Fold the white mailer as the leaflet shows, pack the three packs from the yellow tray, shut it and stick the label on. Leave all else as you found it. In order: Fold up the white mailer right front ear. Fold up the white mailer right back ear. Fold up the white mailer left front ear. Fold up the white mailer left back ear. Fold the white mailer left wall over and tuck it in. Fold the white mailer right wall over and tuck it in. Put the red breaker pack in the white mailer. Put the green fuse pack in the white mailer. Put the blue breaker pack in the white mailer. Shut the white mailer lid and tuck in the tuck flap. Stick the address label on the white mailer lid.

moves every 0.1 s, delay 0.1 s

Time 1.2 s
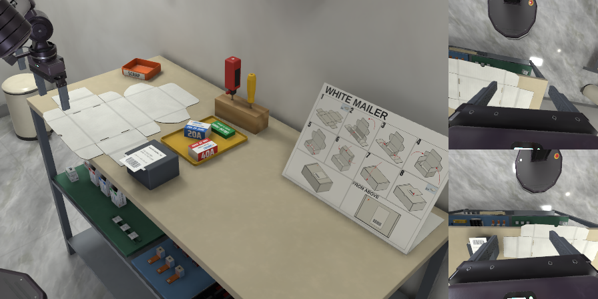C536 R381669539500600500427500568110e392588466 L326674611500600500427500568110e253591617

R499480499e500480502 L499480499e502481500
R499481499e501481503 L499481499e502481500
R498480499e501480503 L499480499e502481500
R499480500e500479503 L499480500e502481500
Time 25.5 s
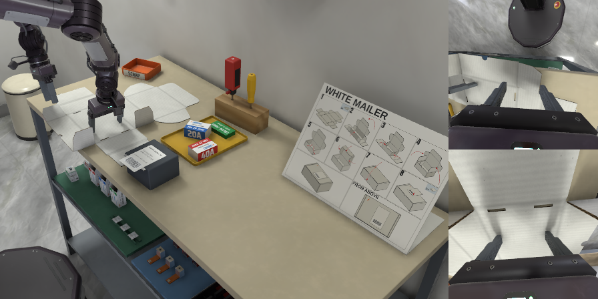C536 R399725595481595524422500438092e415605526 L347715616521594474441533574070e276606656

L508509492495500496500
L512493486
L512483486
L513481485e507496502
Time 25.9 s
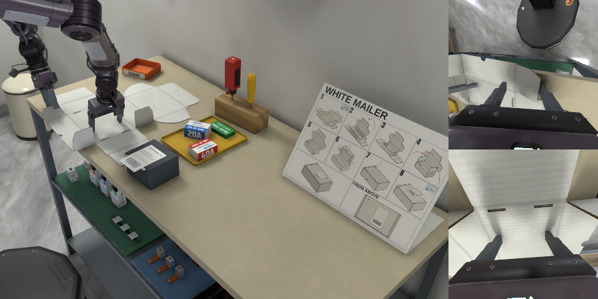C536 R399725595481595524422500438092e415605526 L349719615526591467444542571071e275609655

L515484482e511497502
L517488480499500499500
L518492479498500498500
L518497478497500497500
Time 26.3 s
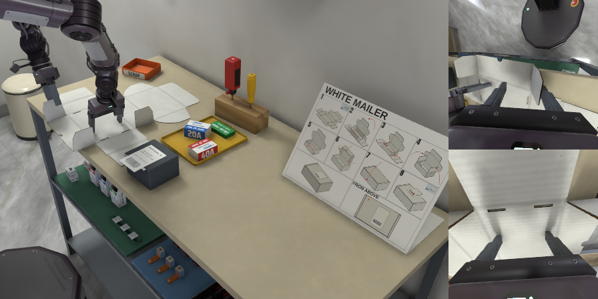C536 R399725595481595524422500438092e415605526 L355712606527590466444543571070e280609655

L518503479495500497500
L517510480495500497500
L516515482496500497500
L512516486
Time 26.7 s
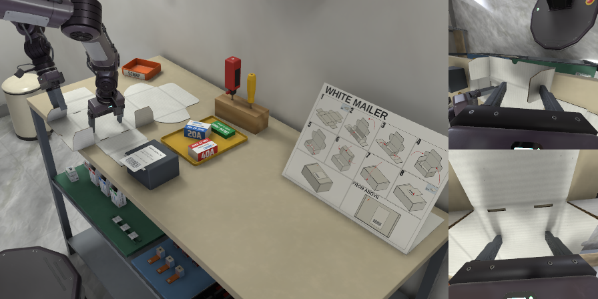C536 R399725595481595524422500438092e415605526 L362713598531587461446549568070e284613653

L508514491499500499500e511508494
L504509495
hold
hold
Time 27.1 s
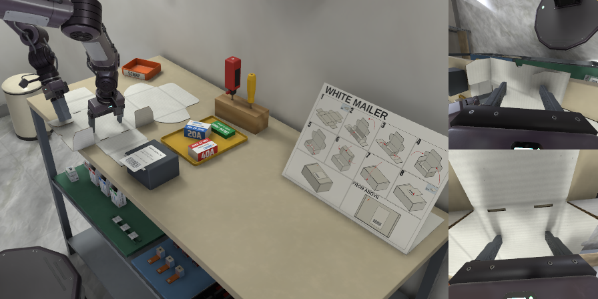C536 R399725595481595524422500438092e415605526 L366719593532586460447552567070e289617651

L493490508505500502494
L486480515511499503500
L483486518516498502500
L482499516518497501500
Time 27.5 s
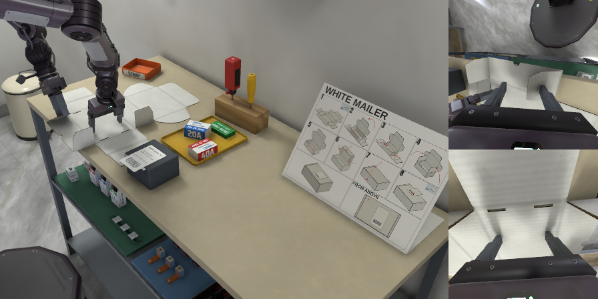C536 R399725595481595524422500438092e415605526 L363714596531589467445545571070e286614653

L483504514518497501500
L485504513518497502494e503500500
L488504512518497502500e509502498
L491504511518497502494
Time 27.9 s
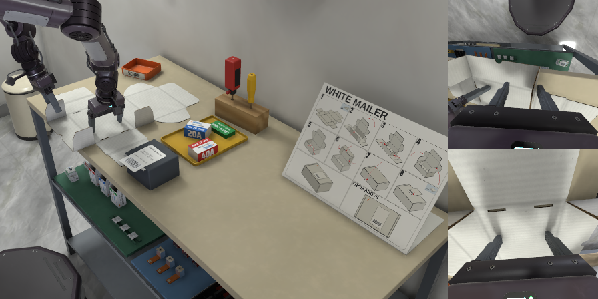C536 R399725595481595524422500438092e415605526 L354715603530595498441520578058e286613653

L492504509517498502500
L493503508514498502494
L496501505508498501500
L500500502503499500494
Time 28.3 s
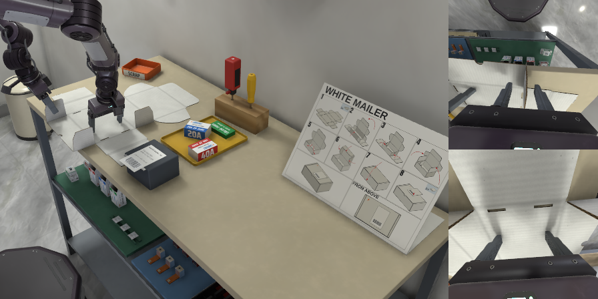C536 R399725595481595524422500438092e415605526 L351716607527594519438502579046e289616651

L501501501500500500500
L500501501499500500494
hold
L501500500500500500494
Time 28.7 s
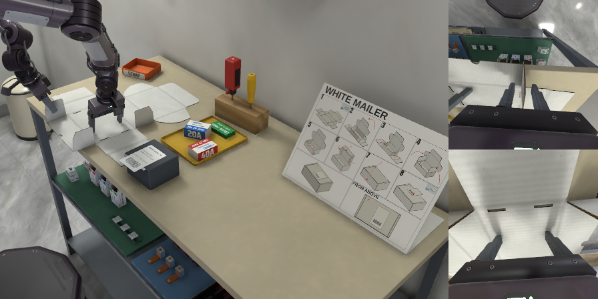C536 R399725595481595524422500438092e415605526 L351716607527594521438501578034e289616651

hold
L501501500500500500494
hold
L500501501500500500494
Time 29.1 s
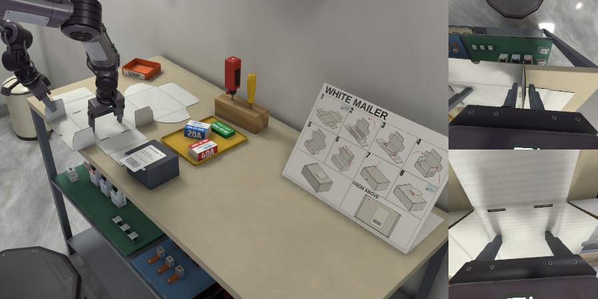C536 R399725595481595524422500438092e415605526 L351716607527594521438501578022e289616651

hold
L501500501500500500494
hold
L501500500500500500497
